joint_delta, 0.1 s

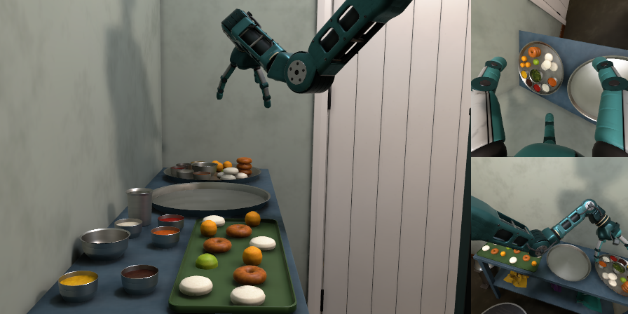R joints 42 41 84 -54 -80 -125, 419 -495 295, 0 -48 -88, 30 84 -46, 148, tips 0 -84 153, 73 42 153, -73 42 153. Torso joints 727. Base. Camera 343 953 323, 8 -99 -15, -100 -8 1

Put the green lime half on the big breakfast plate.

R500504503501496494500 T476 B500500500
